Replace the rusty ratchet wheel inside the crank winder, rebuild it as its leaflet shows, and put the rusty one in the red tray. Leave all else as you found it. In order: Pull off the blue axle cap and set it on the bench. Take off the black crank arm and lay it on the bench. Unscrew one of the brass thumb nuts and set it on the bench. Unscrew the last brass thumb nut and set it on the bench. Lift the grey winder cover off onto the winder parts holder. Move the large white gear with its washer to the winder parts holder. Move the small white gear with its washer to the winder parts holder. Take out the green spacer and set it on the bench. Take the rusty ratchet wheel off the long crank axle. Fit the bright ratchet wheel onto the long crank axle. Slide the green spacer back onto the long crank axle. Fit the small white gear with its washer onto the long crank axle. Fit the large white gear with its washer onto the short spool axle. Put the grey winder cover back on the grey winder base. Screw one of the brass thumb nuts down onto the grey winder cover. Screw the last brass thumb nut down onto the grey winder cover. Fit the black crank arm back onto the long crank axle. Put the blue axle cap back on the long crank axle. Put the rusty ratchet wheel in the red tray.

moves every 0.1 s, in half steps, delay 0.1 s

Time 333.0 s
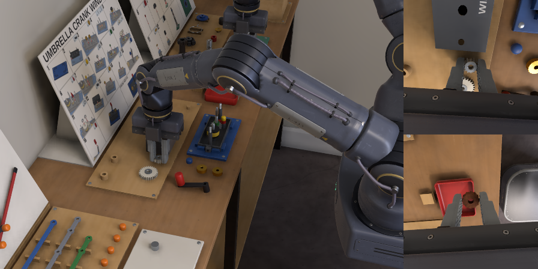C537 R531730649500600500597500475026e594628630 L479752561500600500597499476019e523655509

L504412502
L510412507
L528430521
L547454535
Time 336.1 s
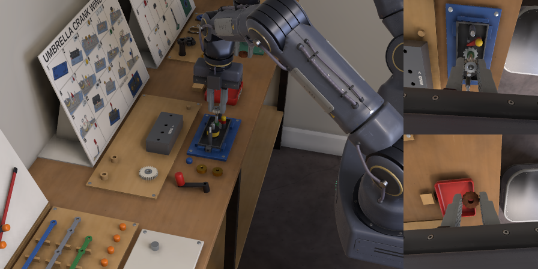C537 R531730649500600500597500475026e594628630 L513737591500600500597500475019e538644525

L501518498
L502528496
L502530496e487520504
L501526498
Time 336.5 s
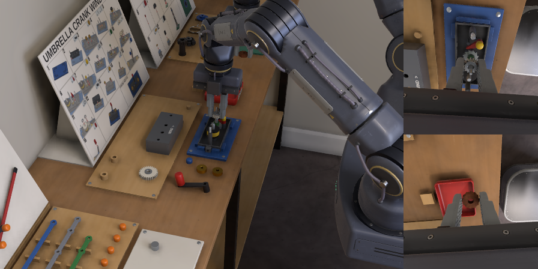C537 R531730649500600500597500475026e594628630 L513742591500600500597500475019e538645526

L501516498
hold
hold
hold
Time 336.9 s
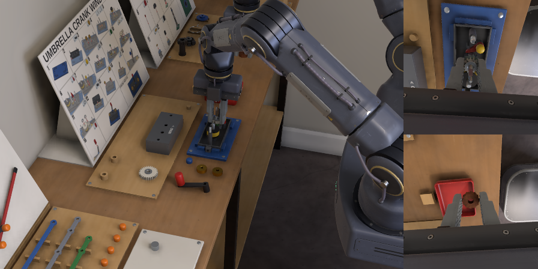C537 R531730649500600500597500475026e594627630 L513745591500600500597500475019e536648527

L501500498500500500513
hold
hold
hold
hold
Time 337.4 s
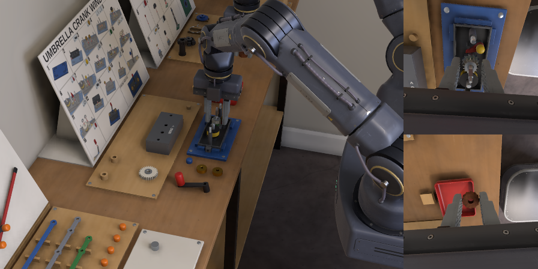C537 R531730649500600500597500475026e594627630 L513745591500600500597500475032e536648527

hold
L501492498
L501482498
L500466496
L497444492
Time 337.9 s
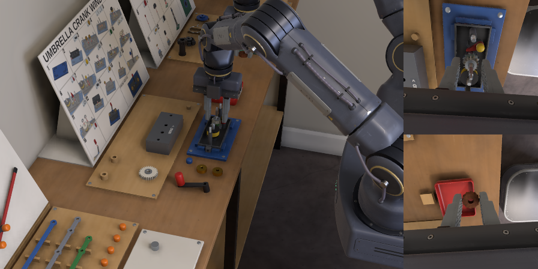C537 R531730649500600500597500475026e594627630 L513743591500600500597500475032e536647526

L489436486500500500520
L474450471
L455478452
L438504432
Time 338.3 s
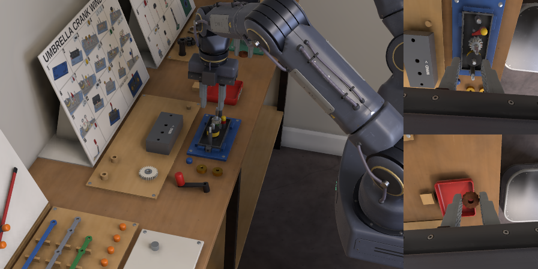C537 R531730649500600500597500475026e594627630 L509732587500600500597500475032e537642522

L427522420
L423528418
L420532414
L420532414
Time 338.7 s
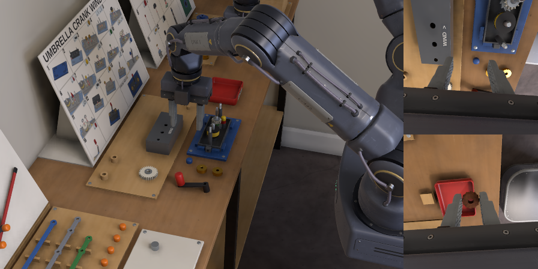C537 R531730649500600500597500475026e594628630 L493737570500600500597500475052e531643512

L423530418
L434524428
L447520441
L466514462
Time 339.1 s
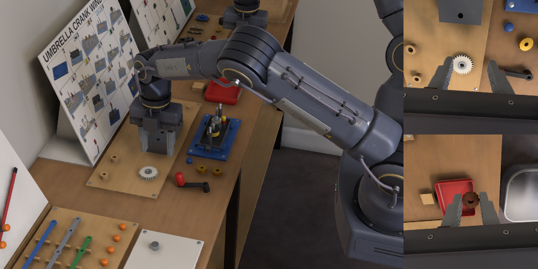C537 R531730649500600500597500475026e594627630 L477743554500600500597500475052e525648503

L483506480
L494502490
hold
hold
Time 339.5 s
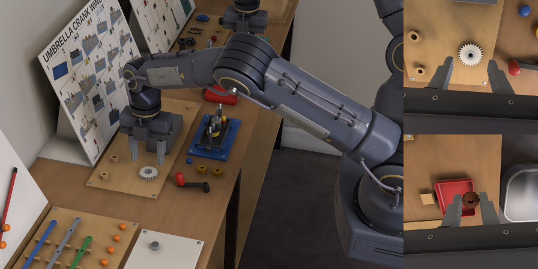C537 R531730649500600500597500475026e594627630 L473745550500600500597500475052e523651500

hold
L503508499
L503520499
L503534499
L501540498502500501500
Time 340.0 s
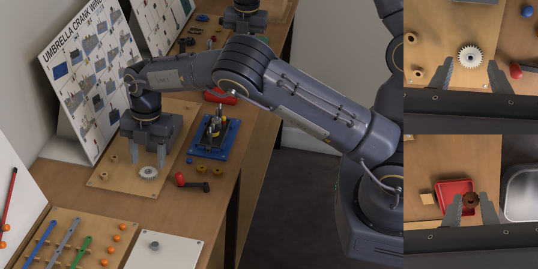C537 R531730649500600500597500475026e594627630 L473748550500600500597500475052e522652500

L501534498
L501522498
hold
hold
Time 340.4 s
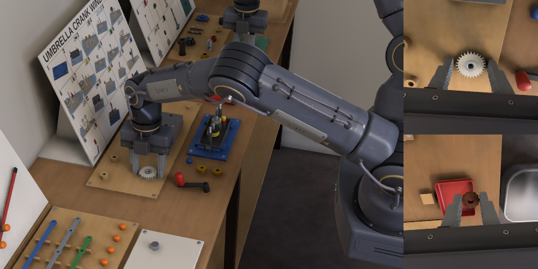C537 R531730649500600500597500475026e594627630 L473754550500600500597500475052e521655501

hold
hold
L503498499500500500479
hold
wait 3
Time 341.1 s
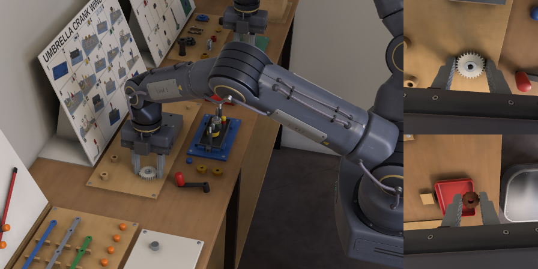C537 R531730649500600500597500475026e594627630 L473754550500600500597500475041e521656501

hold
L501498498
L501490498
L501476498
L503454499
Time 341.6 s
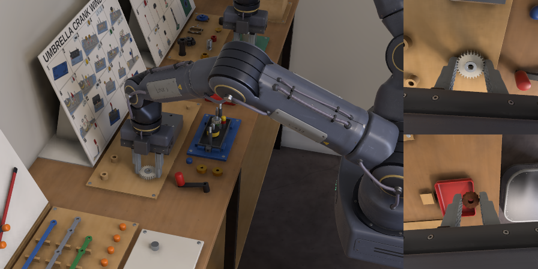C537 R531730649500600500597500475026e594627630 L473753550500600500597500475040e521655501

L503434499
L503418499
L505414503
L518426514
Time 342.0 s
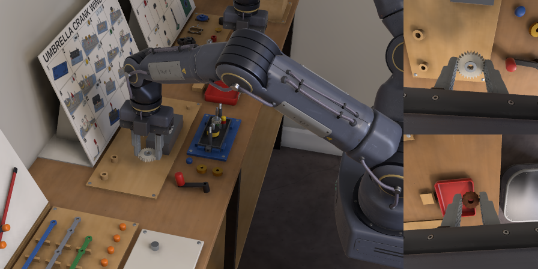C537 R531730649500600500597500475026e594627630 L474738550500600500597500475040e524648499

L534448526
L553468545
L570480561
L578488567
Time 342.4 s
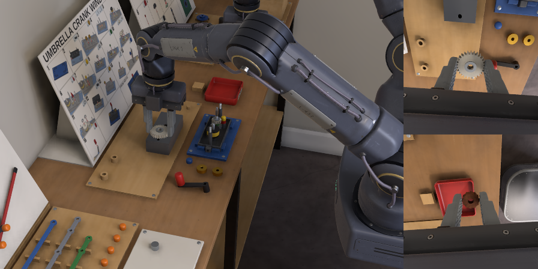C537 R531730649500600500597500475026e594627630 L482728558500600500597500475040e529641501

L583488570
L582488569
L579488565
L570490556
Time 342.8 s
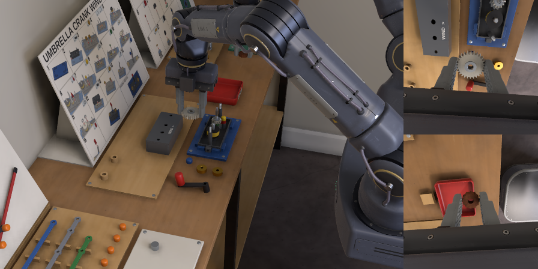C537 R531730649500600500597500475026e594627630 L500726574500600500597500475040e535637509

L559492548
L540494532
L522496518e502506510
L510498507
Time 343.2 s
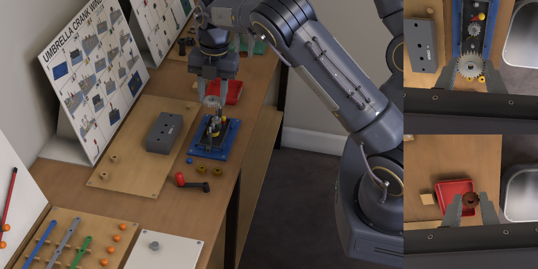C537 R531730649500600500597500475026e594628630 L510725583500600500597500475040e539636516

L504498500
hold
hold
L501510498
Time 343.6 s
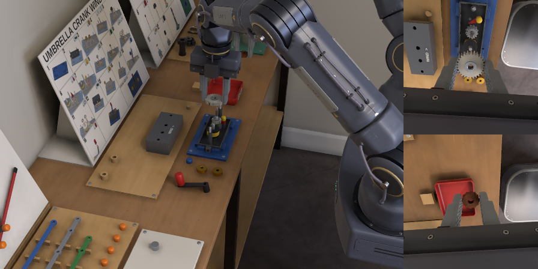C537 R531730649500600500597500475026e594628630 L511725584500600500597500475040e539636516

L501526498
L499548497
L499562497
L502562496
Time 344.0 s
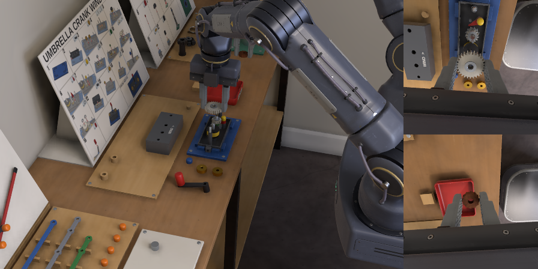C537 R531730649500600500597500475026e594628630 L511732584500600500597500475040e538638518

L504546497
L501528498
L501518498
hold
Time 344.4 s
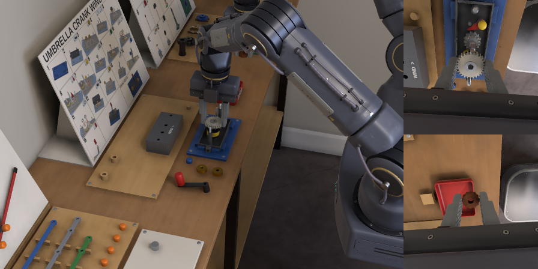C537 R531730649500600500597500475026e594628630 L511742584500600500597500475040e536643520

hold
L501498498
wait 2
L502498496
L500500496
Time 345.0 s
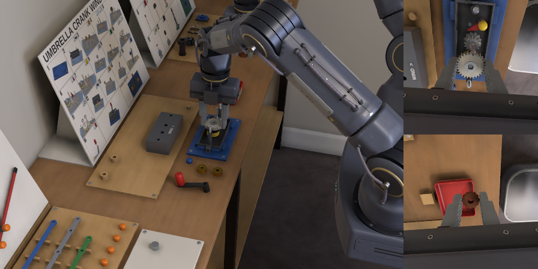C537 R531730649500600500597500475026e594628630 L511743584500600500597500475040e535643521

L500504496
L502506496
L503508499
L502508501
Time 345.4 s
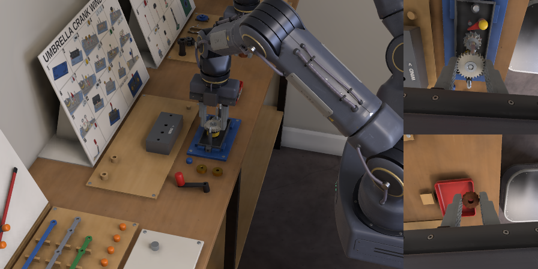C537 R531730649500600500597500475026e594628630 L511744583500600500597500475040e535644521

hold
hold
hold
L501498498500500500512
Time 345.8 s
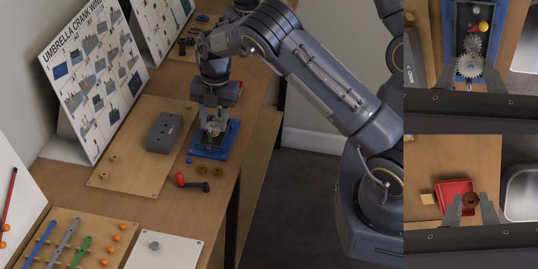C537 R531730649500600500597500475026e594628630 L511745584500600500597500475040e535644521

hold
hold
hold
hold
hold
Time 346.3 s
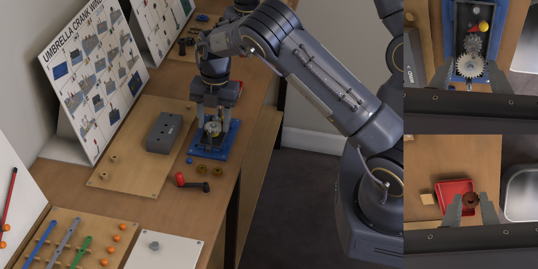C537 R531730649500600500597500475026e594628630 L511745584500600500597500475052e535645521

L502492496
L502482496
L498464499
L494444499
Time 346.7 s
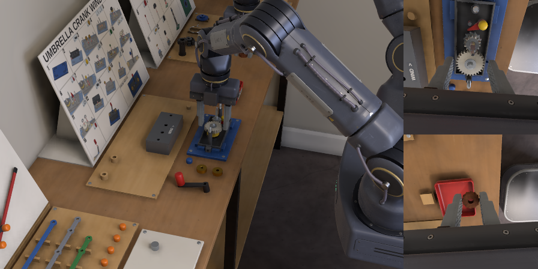C537 R531730649500600500597500475026e594628630 L511742584500600500597500475052e535644521

L479444498500500500520
L460462500
L436488503
L415516504
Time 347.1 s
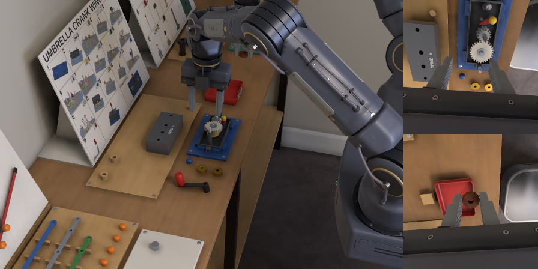C537 R531730649500600500597500475026e594628630 L504733584500600500597500475062e536642519

L409532503
L414532501
L436524501
L459514501
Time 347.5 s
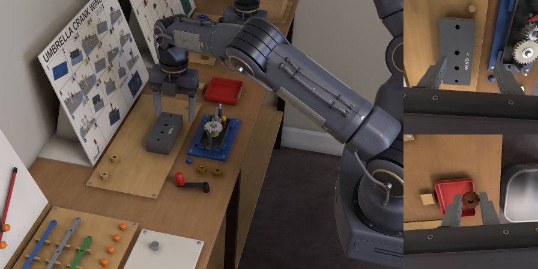C537 R531730649500600500597500475026e594628630 L485739585501600500597499475072e530655523

L478508500
hold
hold
hold
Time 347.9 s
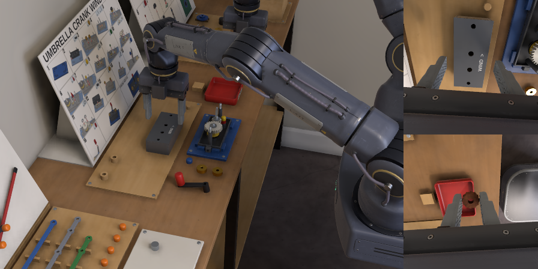C537 R531730649500600500597500475026e594628630 L481740585500600500597500475072e528661526

L500508496500498500500
L500520496
L500534496
L502542496
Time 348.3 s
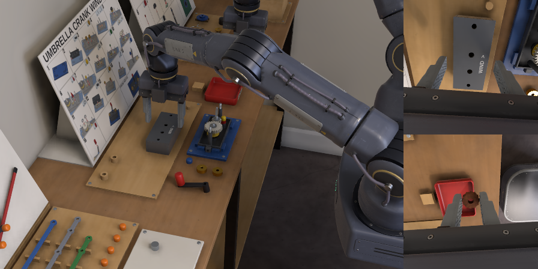C537 R531730649500600500597500475026e594628630 L481744585500600500597500476072e528662526

L502534496
L503520499
L503508499
hold
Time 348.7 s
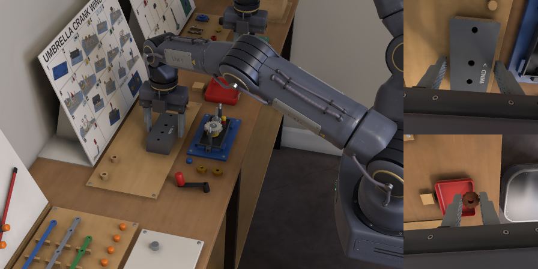C537 R531730649500600500597500475026e594628630 L481750585500600500597500476072e527666526

hold
L501498498501500503476
hold
L501498498500500500500
hold
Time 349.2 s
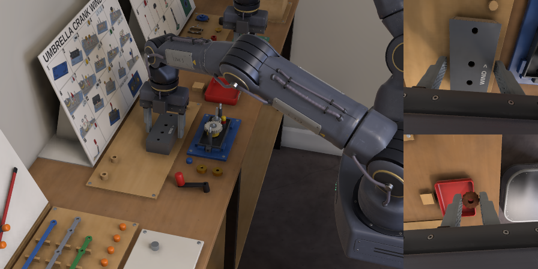C537 R531730649500600500597500475026e594628630 L481750585499600500597501476072e527665526

hold
hold
L502496496
L502486496
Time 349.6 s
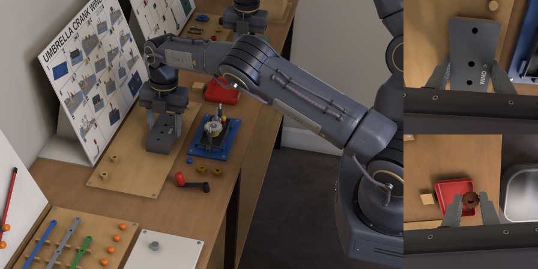C537 R531730649500600500597500475026e594628630 L481750585500600500597500476057e527666526

L501472498
L503450499
L503432499
L505420498
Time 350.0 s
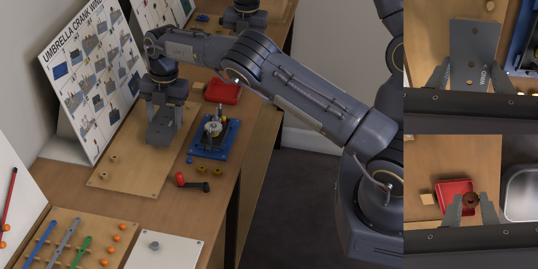C537 R531730649500600500597500475026e594628630 L481743585500600500597500476057e528663526

L514420498
L536442500
L561464504
L584484507
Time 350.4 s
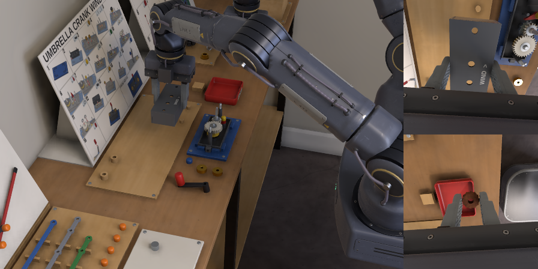C537 R531730649500600500597500475026e594628630 L486729586499600500597501476057e531653524

L600492511e524452488
L595498508
L581498508
L555498503
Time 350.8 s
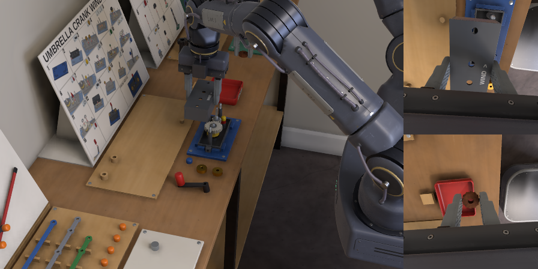C537 R531730649500600500597500475026e594628630 L506728588499600500597501476057e537642521

L535498502
L516498499
hold
hold
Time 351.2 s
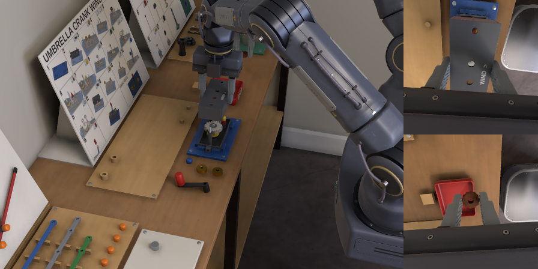C537 R531730649500600500597500475026e594628630 L512727589500600500597500476057e539639521

L499510497
L499524497
L502542496
L502554496
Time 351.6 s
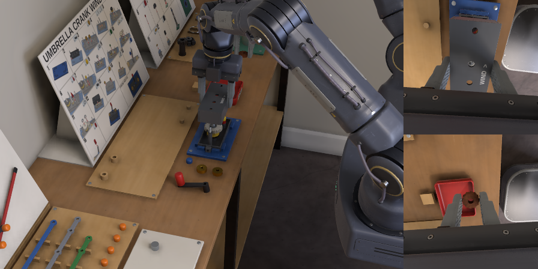C537 R531730649500600500597500475026e594628630 L512731589500600500597500476057e539640522

L501552498
L501538498
L502526496
L501516498
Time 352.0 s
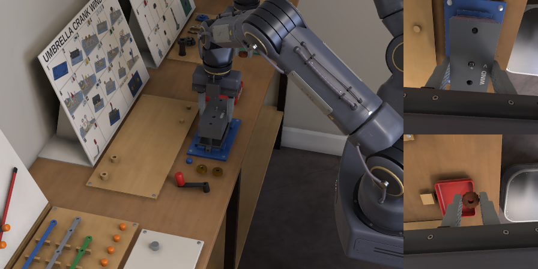C537 R531730649500600500597500475026e594628630 L512742589500600500597500476057e537645524

L501508498
hold
hold
hold
L501502498
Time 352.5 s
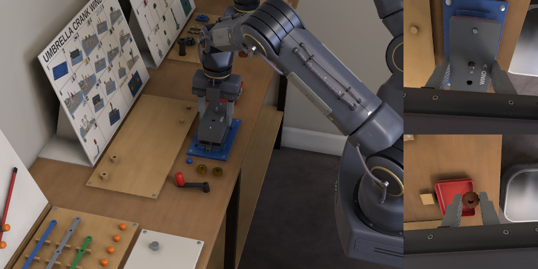C537 R531730649500600500597500475026e594628630 L512744589500600500597500476057e536646525

L501508498
L501512498
L501510498
hold
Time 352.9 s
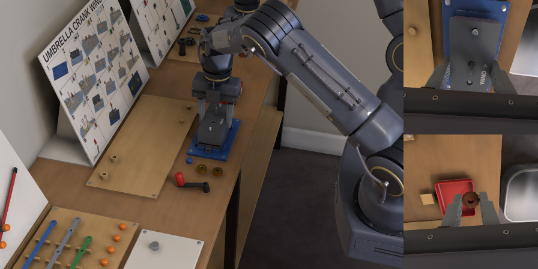C537 R531730649500600500597500475026e594628630 L512746589500600500597500476057e536647525

L502500496
hold
hold
L501498498500500500515
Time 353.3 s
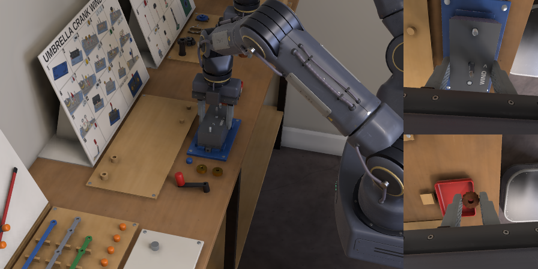C537 R531730649500600500597500475026e594628630 L512746589500600500597500476057e536647525

hold
hold
hold
hold
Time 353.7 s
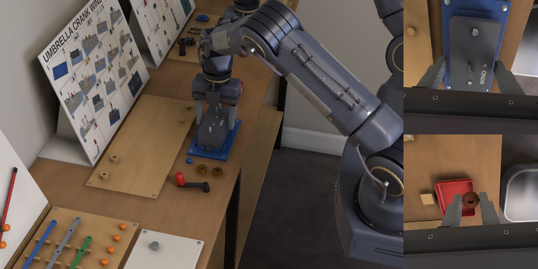C537 R531730649500600500597500475026e594628630 L512746589500600500597500476072e536647526

L501486498
L502472496500496500500
L502454487500486500500
L501446476500472500461
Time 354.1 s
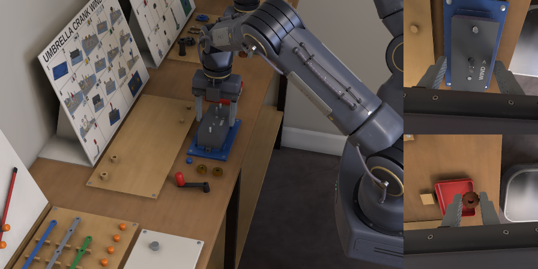C537 R531730649500600500597500475026e594628630 L512742589500600500598500478072e536646525

L502462456501448498500
L503488437501424498500
L503508420500406500500
L504516414500394500500
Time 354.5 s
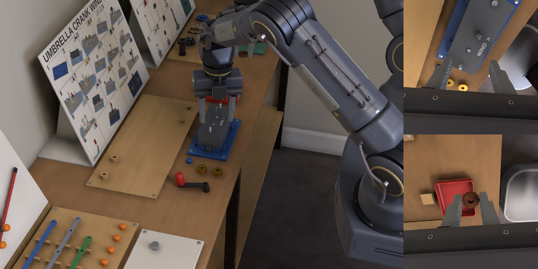C537 R531730649500600500597500475026e594628630 L513737578500600500597500523049e539637518

L504520412500390500500
L504520414500394500500
L503518428500412500500
L502516438500426500500
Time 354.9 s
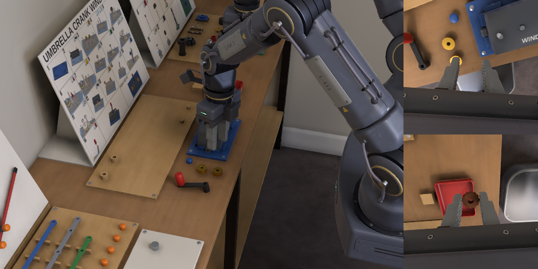C537 R531730649500600500597500475026e594628630 L513741560500600500552500585033e544629513

L501516462500454500500
L501518480500478500500
L502512492
L502504496
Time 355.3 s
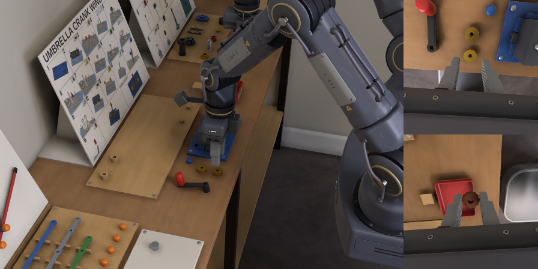C537 R531730649500600500597500475026e594628630 L513745553500600500525500597033e546627512

L501500498500500500500
hold
L501500498
L503508499
L503520499
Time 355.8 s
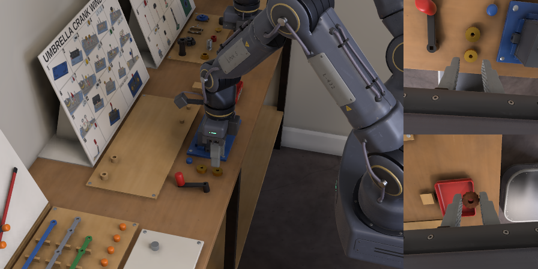C537 R531730649500600500597500475026e594628630 L513746553500600500524500597033e546628512

L501534498
L501542498
L501534498500500500500
L502520496
